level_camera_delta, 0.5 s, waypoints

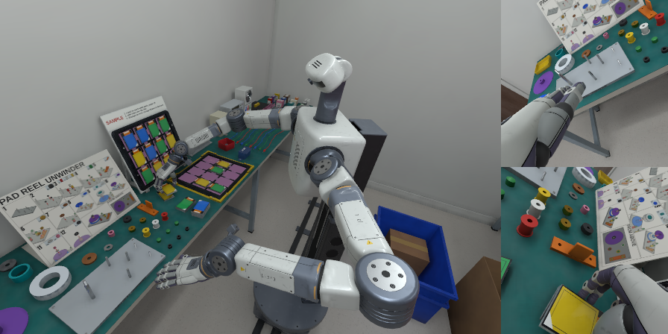R -381 810 980, -2 100 1, -71 -1 -70, 55, tips 15 12 124, 24 81 125, 6 81 125, -10 40 63, -21 39 57. L -120 682 395, 0 100 0, 97 0 -24, 29, tips 56 -104 74, 27 -144 97, 4 -153 102, -18 -145 97, -40 -124 84. Base. Camera 854, 4 55 83, 100 -6 0

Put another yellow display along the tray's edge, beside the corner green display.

R623481555499484500485t500505500i500496500m500498500r500501498l500501498 L501500500500500500499t500501500i500500500r500501501l500500500 B500500500
